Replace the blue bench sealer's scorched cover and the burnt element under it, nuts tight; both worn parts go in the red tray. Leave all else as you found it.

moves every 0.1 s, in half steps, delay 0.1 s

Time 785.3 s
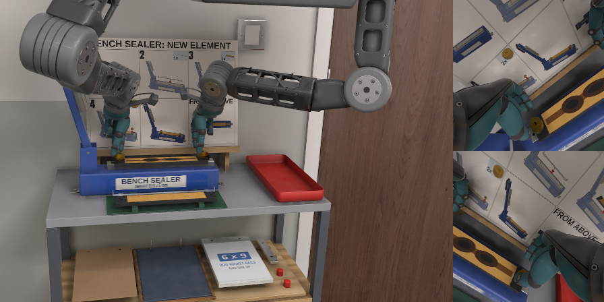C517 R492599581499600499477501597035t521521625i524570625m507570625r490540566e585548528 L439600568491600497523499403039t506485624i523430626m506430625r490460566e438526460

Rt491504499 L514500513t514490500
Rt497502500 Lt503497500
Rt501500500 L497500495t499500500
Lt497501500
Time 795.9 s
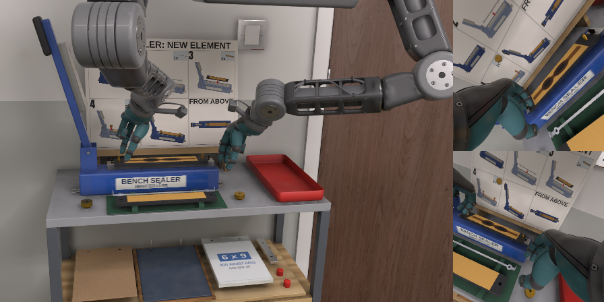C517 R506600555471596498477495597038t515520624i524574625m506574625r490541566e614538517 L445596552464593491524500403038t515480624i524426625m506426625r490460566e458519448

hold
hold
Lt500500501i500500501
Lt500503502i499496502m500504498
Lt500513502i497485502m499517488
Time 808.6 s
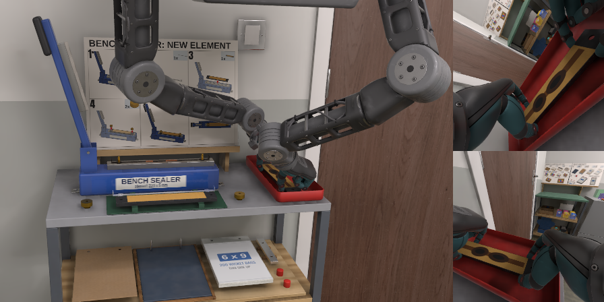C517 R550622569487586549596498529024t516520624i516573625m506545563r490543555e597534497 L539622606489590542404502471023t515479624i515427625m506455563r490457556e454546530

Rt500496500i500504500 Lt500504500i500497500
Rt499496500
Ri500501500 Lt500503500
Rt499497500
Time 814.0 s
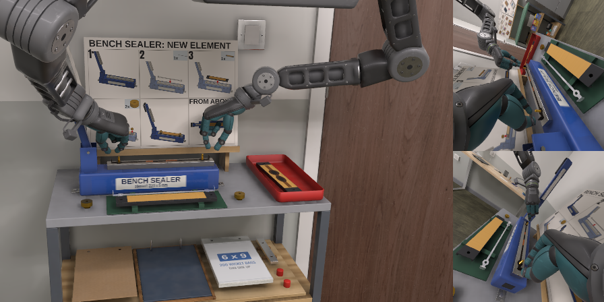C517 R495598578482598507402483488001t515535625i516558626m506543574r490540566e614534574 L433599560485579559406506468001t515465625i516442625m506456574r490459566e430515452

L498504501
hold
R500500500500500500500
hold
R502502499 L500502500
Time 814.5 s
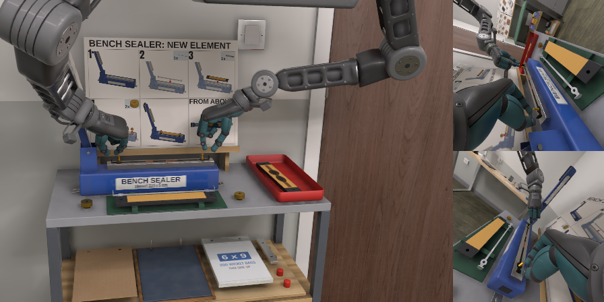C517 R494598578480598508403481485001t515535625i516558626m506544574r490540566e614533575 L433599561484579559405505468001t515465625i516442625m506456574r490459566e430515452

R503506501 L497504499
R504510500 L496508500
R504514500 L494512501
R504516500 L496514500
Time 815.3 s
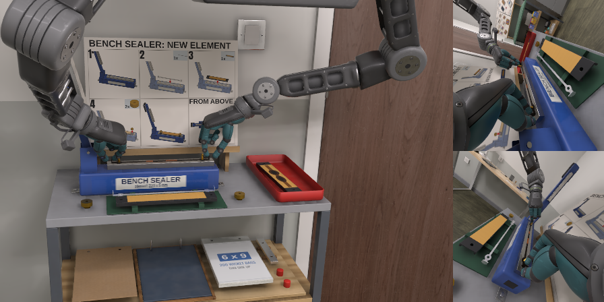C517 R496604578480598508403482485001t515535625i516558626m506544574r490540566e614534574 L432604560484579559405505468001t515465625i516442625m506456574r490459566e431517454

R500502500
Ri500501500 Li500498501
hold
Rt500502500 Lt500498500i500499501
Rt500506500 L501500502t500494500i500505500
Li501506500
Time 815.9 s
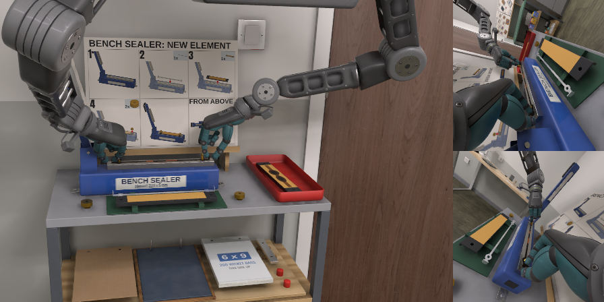C517 R496604578480598508403481486000t515535625i516558625m506544574r490540566e614534574 L432604560484579559405505468000t515464625i516442626m506456574r490459566e431518454

R497500499t500505500 L501500502t500494499i500502499
Rt500501499i500499500 Lt500497499i501505498r500500499
R496500500t500505498i501495499m500500498r500500499 L500500500t500493497i501510496m500500498r500500498
Rt500509496i501490497m500500497r500500497 Lt501488495i502513494m500500497r500500497
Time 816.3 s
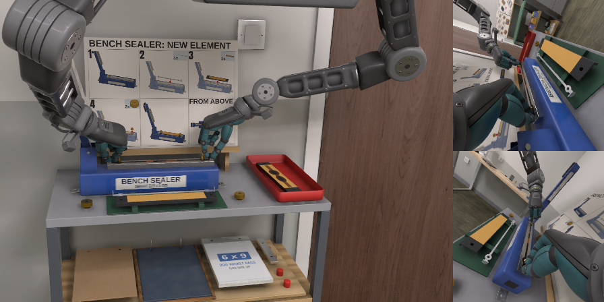C517 R495604578480598508403482486000t516541624i516557625m506544574r490540566e613534574 L432604561484579559405505468000t515460625i516447626m506456574r490459566e431518454

R497500499t501512495i502488495m500500497 Lt501486494i502512494m500500497r500500497
Rm500500497r500500497 Lt502486494m500500497r500500497
Ri502489495m500500497r500500497 Lt501487495m500500497r500500497
Ri502489496m500500497 Lt501490497i502511496m500500497r500500497
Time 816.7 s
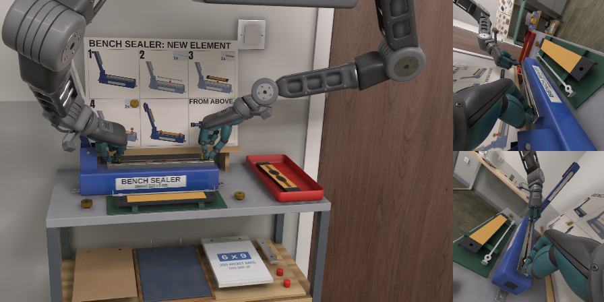C517 R495604578480598508403482486000t515543623i516555624m506544570r490540562e613534574 L432604561484579559405505468000t515458623i516447625m506456570r490459562e431518454

Rm500500497r500500497 L500498500t500495498i501507498m500500497r500500497
R499496498m500500497 L500496500t500496499i501505499m500500497r500499497
R500488500m500500497r500501497 L500488500m500500497
R500480500 L499482498r500499499
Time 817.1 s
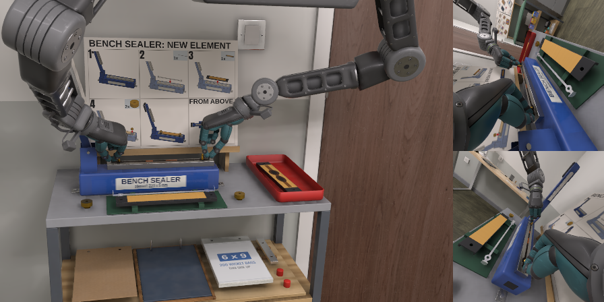C517 R495603578480598508403482486000t515543623i517555624m507544567r490540559e613534574 L432603561484579559405505468000t515459624i516446626m506456566r490459558e431517454

R500476500m500500497r500501498 L499478498
R500478500 L500478500
R500480500 L500480500
R500486500m500501499r500501499 L500486500
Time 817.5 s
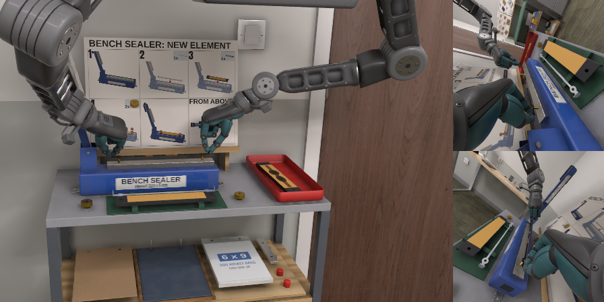C517 R495598578480598508403481485000t515543623i517555625m507544564r490542557e614533575 L432598561484579559405505468000t515459624i517447626m506456565r490458558e430515452

R500492500 L500492500
hold
hold
R503500501 L503500501
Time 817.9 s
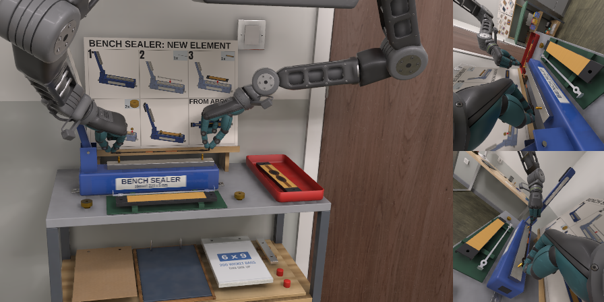C517 R495597578480598508403482486000t515543623i517555625m507545563r490543556e615533575 L432597561484579559405505468000t515459624i517446626m506456565r490458558e430514452

R515502499500502500500 L514500504500502500500
R533502498500504500500 L529500507500504500500
R561502495501510502500 L555498514501508502500
R582504492501512502500 L577498517499512503500
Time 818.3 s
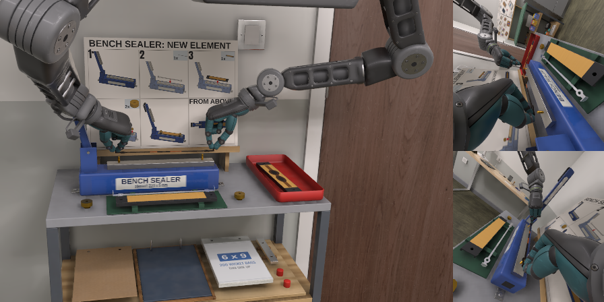C517 R501597578480598509402481489000t515543623i517555625m507545563r490543556e621531572 L438597562485579560404505471000t515459624i517446626m506456565r490458558e430515452

R598506488499514503500 L591496522499516503500
R602504491500516504500 L595496524500516504500
R603504488500516504500 L597496525502516504500e519532519
R602508486502518504500 L597498525501518502500e528538523
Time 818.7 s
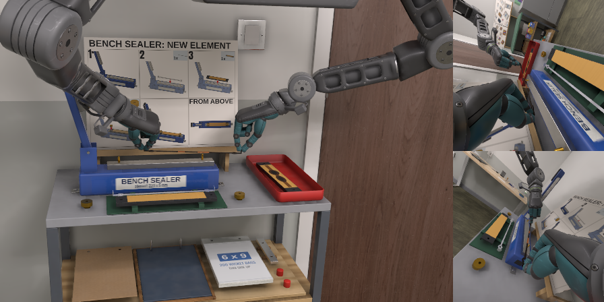C517 R522598575479597511402478500000t515543623i517555625m507545563r490543556e638521562 L458596567490578561402502482000t515459624i517446626m506456565r490458558e431519456

R594512486502522504500 L592502532500522504500e527544533
R584518482500524504500 L583506537500524504500e519548544
R570522478500526504500 L573510538500526504500e512548552
R559526480501526506500 L565510540500526504500t501494498e508546557
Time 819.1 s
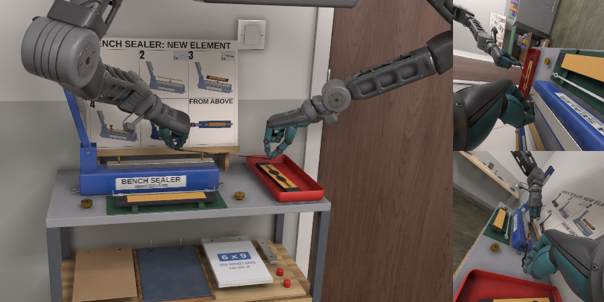C517 R540601572478596515404475515000t515543623i517555624m507545563r490543556e648513545 L476597574498578563400499498000t515460624i517447626m506456565r490458558e436529464

R556528477501528506500 L565512540499528507500e509546563
R558532478501532506500 L572514545499532507500e512548573
R561532474501534506500t502511496i501490496r500501500 L577514547501534506500t501493497e516546580
R557532476503534505500 L576514545501532506500t501492497i501506498e521540582
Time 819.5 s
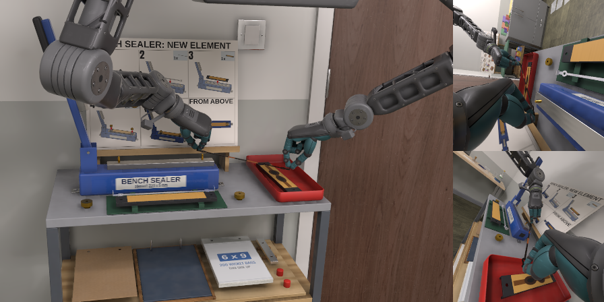C517 R552607567476595520411470535000t515543623i517554624m507545563r490543556e647510520 L491600583508578563402494520000t515460624i517447626m506456565r490458558e438539479

R546526480502528504500 L565512537500526504500m500499499r500499499e520532571
R533520485501520502500 L548508526500520504500t501494498i501504498e517522552
R520512494501512502500 L526506515499512503500
L510502506m500500501r500500501
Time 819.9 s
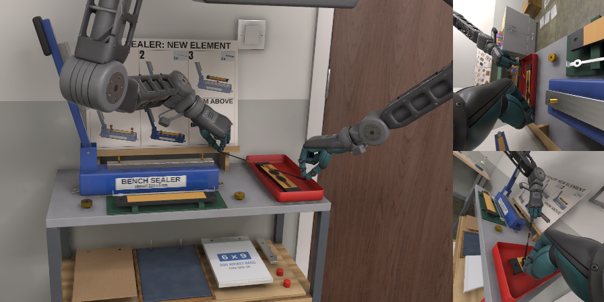C517 R560611564477594524418468548000t516543623i516554624m507545563r490543556e642509505 L502602589515578561407491534000t516459624i517446625m506455564r490457557e442544490

R500502500500502500500 L501500502i500505498
hold
hold
R499504494500502500500 L499506498
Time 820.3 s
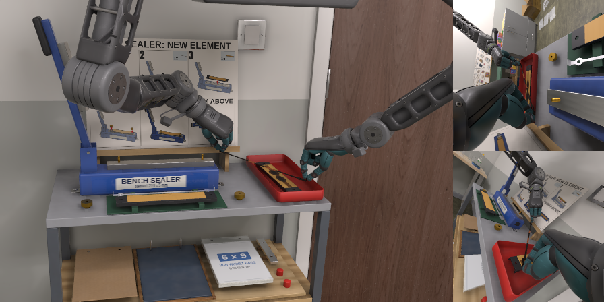C517 R560612564477594524419468548000t516543623i516554624m507545563r490543556e641509505 L502602589515578561407491535000t516459624i516446625m506455565r490457558e442544491

R499508489 L499512498501502502500
R499518489 L500520496
R500526496501500502500 L502524499
R502526499 L502524499
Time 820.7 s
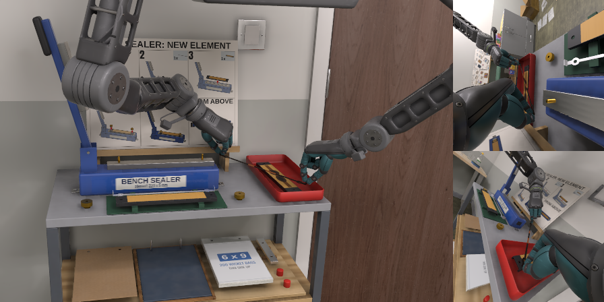C517 R560615563477594525419467549000t516543623i516555625m507545563r490543556e639511504 L502606589515578561407490536000t516459624i516446625m506455565r490457558e442544491

R502522499 L500522500
R499516498 L500516500
R500510500 L500510500
hold
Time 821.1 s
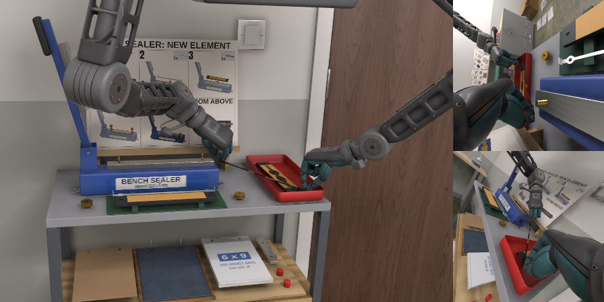C517 R560619562477594525419467549000t516543623i516555625m507545563r490543556e638513504 L502610589515578561407490536000t516459624i516446625m506455565r490457558e442544492

hold
R500500500
hold
Lt500496499i501504499
Lt500499500i500501500
Lt500501500i500499500
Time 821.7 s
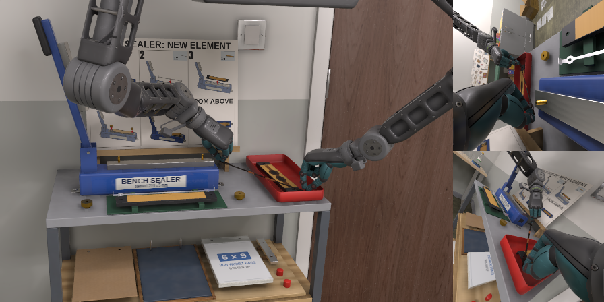C517 R560619562477594525419467549000t516543623i516555625m507545563r490543556e638513504 L502610589515578561407490535000t516459624i516446625m506455565r490457558e442544492

Lt500503500i499497500
Lt500505500i499495500
Lt500510500i499490499m500501503r500501504
Li499492500m500501505r500501505
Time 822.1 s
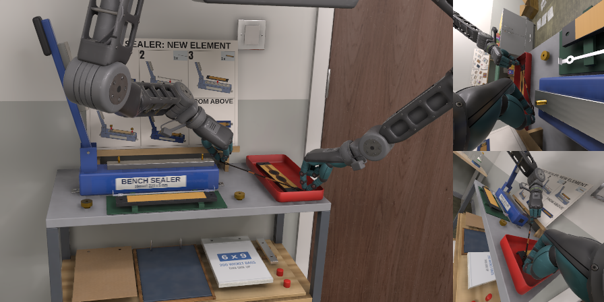C517 R560619562477594525419467549000t516543623i516555625m507545563r490543556e638513504 L502610589515578561407490535001t515465624i516441625m506455566r490458559e442544492

Lm500499504r500501505
R500500500500502500500 L500498500i500499500m500499504r500501504
R502500499498506501500 L500490500m500500502r500501503
R504500500497514504500 L499480498m500500502
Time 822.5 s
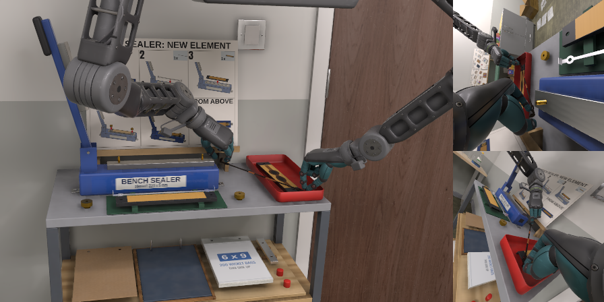C517 R560619562477594525420467550000t516543623i516555625m507545563r490543556e637513503 L502609589515578561407490535010t515470624i515436625m506455571r490459564e442544492

R509498500497524506500 L497470495500498500500m500500502
R512498501498532508500 L493462488497494499500e501494477
R511500499496536509500 L485466481492484498500
R509500500493536508500 L476474477486476496500m500501501
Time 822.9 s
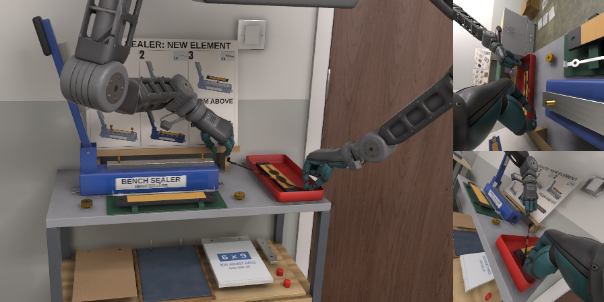C517 R562618563477593527432465564000t516543623i516555625m507545563r490543556e629513493 L501603587513579560406491533010t515470624i515436625m506455573r490459565e442543487

R505500502491536509500 L470480473484470495500
R504498503490536507500 L469482471484468495500
R504498503489536506500 L471484470484468495500
R501500502488536507500 L469484471484468495500e519484456
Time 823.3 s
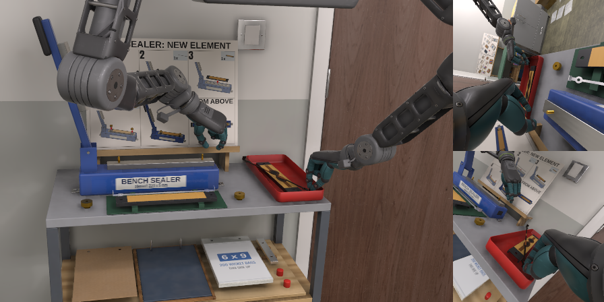C517 R563618563478594526453466582000t516543623i516555625m507545563r490543556e618512483 L494599581504585553401497513009t515470624i515436625m507456574r490459566e443540478

R498502505486536508500 L467484472484468495500e522482456
R498502505482534505500 L467486472484468495500e521482459
R497506506479530502500 L461488469484470495500e517478459
R496508509478526501500 L453490464483472493500e509474457
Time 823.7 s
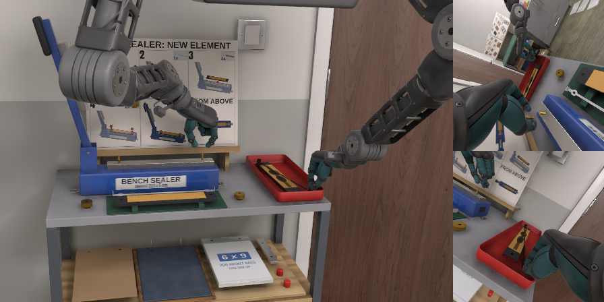C517 R563619564480596521477475594000t515543623i516555625m507545563r490543556e604512476 L487596575497591542401501490009t515470624i515436625m507456574r490459566e447536469

R496510509480518497500 L438494456485472492500e495466453
R498508505486510496500 L423500450486474491500e482460450
R499504503492504498500 L414504446488476490500e476456451
L412506445490478490500e475454454
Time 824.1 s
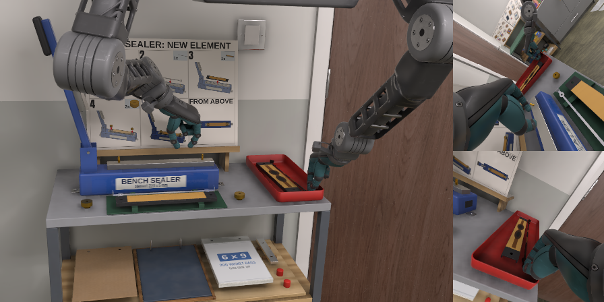C517 R563621565483598510488487598000t515543623i516555625m507545563r490543556e596514475 L471595563496595530405506469009t515470624i515436625m507456574r490459566e444528459

R500500500499500498500 L413512444496484493500e473452458
L413520444e471454463
L416528445509502504500e472456469
L422534449514510506500e476462477
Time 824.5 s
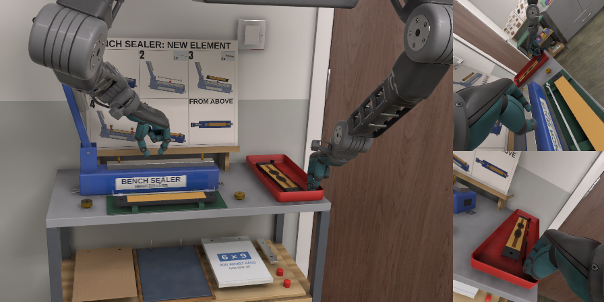C517 R563621565483598510487488598000t515543623i516555625m507545563r490543556e595514475 L455598553497596529408508462009t515470624i515436625m507456574r490459566e439518451

L439530458513510507500
L458520473510508506500
L479510486
hold
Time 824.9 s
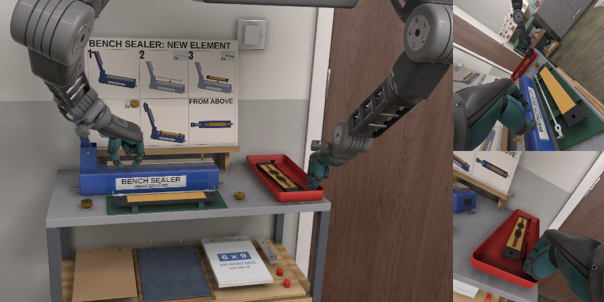C517 R563621565483598510487488598000t515543623i516555625m507545563r490543556e595514475 L444603546495592538405507469009t515470624i515436625m507456574r490459566e436514449

hold
hold
hold
Rt501508497i501492497 L500500500t500497500i500503500
R499500503t500503499i500497499 L500502500503500501500t500498500i500502500
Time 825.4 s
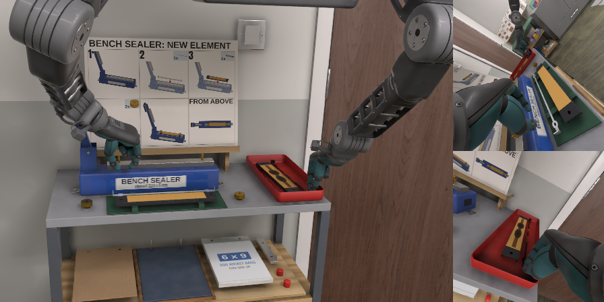C517 R563621565483598510487488598000t515543623i516555625m507545563r490543556e595514475 L444603546495592538405507469008t515470624i515436625m507456574r490459566e436514449

Rt500499500i500501500 L497504499t500497500i500503500
R498500505t500497500i499503500 L496506497504500503500t500497499i500503499
R499498507t500496500i499504500 L495508496504498503500t500499500i500501500
R499492507i500503500 L495508496505498502500t500497499i501503499
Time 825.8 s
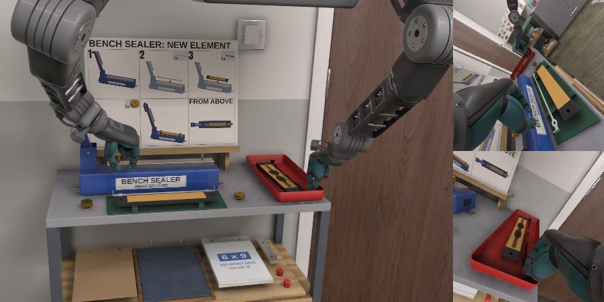C517 R563621566483598510487488598000t515540623i516558625m507545563r490543556e595514475 L443604546493591540405507469003t516466623i516440625m507456574r490459566e438514448

R498476505t500495500m500499503r500499503 L496506497505500502500t500493498i501508498m500500497r500500497
R493462504500496500500t500495501m500498504r500498506 L496506497505500502500t499503501i499498501m500500501r500500501
R481462499502488499500t500495501i499502501m500499508r500497507 L496506497504500503500t500499500i500501500m499500500r500500501
R469468496505478497500r500498506 L496508497504500503500t499505502i499495502m500500502
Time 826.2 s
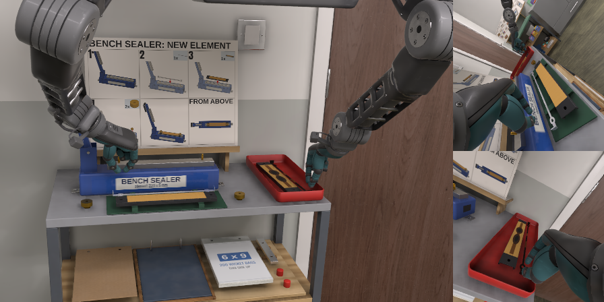C517 R561614566483598510484487598002t515535624i516560625m507543568r490541561e596511474 L442605545492590543405507469002t515466623i516441625m506457574r490460566e439514448

R453476498506470494500r500499504 L495508498505500502500t500502501
R444484496506464494500t500499500m499500502 L494506497505498502500t500502501
R441488495506462494500t500499500m499500502 L495506496505498502500
R443488494506462494500m500500502r500500501 L498506496505500502500
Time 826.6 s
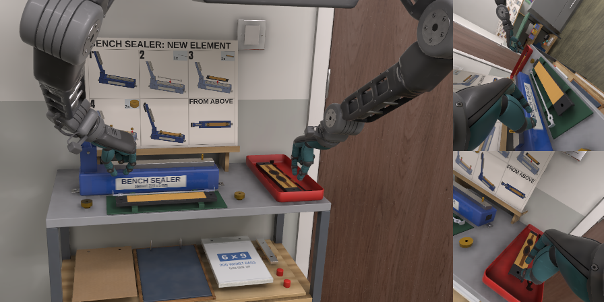C517 R550610565485598510460484590004t515533624i515561626m506543572r490540565e604512476 L441607544490588546405507468005t515467624i515439626m507457574r490459566e441514448

R443486494506462494500m500500502 L496508497504500503500
R442488493506460494500 L495506498504500503500
R440488494507460496500 L496506497505500502500
R441490495505462497500e547534559 L496506497505500502500
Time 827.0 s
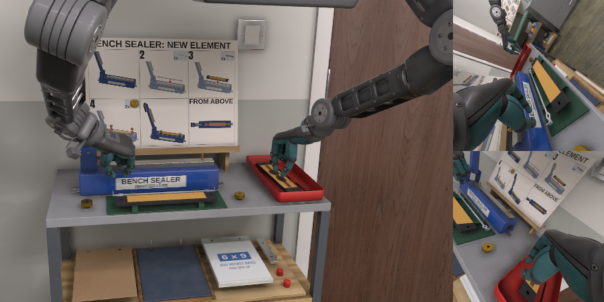C517 R538608564487598512436483575005t515533624i515561626m506543574r490540566e612517484 L440608544489586549405506469005t515467624i515439626m507456574r490459566e443515447

R441494495503462496500 L496508497505500502500
R439498496501460497500 L495508498504498503500
R438500495501460497500 L496506497504498503500
R438504495499460498500 L496506497505500502500
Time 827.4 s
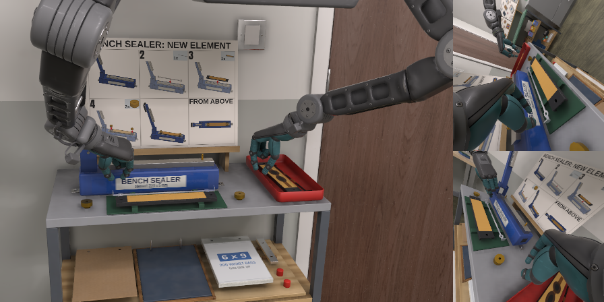C517 R525607563487599510417484554005t515533624i515561626m506543574r490540566e619526499 L439610544487584552405506468005t515467624i515439626m507456574r490459566e445515447

R438506495497460499500 L495506496505500502500
R439506496498460501500 L495506498505500502500
R439504496498460501500 L496508497504500503500
R440506494497460499500 L496508497504500503500
